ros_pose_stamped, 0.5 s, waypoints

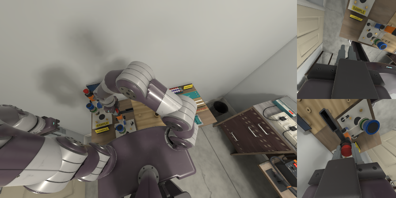R 334 117 309, 0 -1 -100, -93 36 0, 32. L 232 371 417, 0 0 -100, 14 -99 0, 13. Base. Camera 8 -19 926, 50 -14 -86, -27 -96 0
right_pose: {position: {x: 0.3345, y: 0.1165, z: 0.3094}, orientation: {x: 0.564, y: -0.826, z: 0.003, w: 0.002}}
right_gripper: {position: 0.0321}
left_pose: {position: {x: 0.2318, y: 0.3706, z: 0.4166}, orientation: {x: 0.998, y: 0.070, z: 0.002, w: 0.000}}
left_gripper: {position: 0.0127}
base: {forward: 0.0000, left: 0.0000, turn_left: 0.000}

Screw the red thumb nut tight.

right_pose: {position: {x: 0.3344, y: 0.1176, z: 0.3097}, orientation: {x: 0.535, y: -0.845, z: 0.003, w: 0.002}}
right_gripper: {position: 0.0011}
left_pose: {position: {x: 0.2313, y: 0.3720, z: 0.4163}, orientation: {x: 0.998, y: 0.070, z: 0.002, w: 0.001}}
base: {forward: -0.0001, left: 0.0000, turn_left: 0.000}
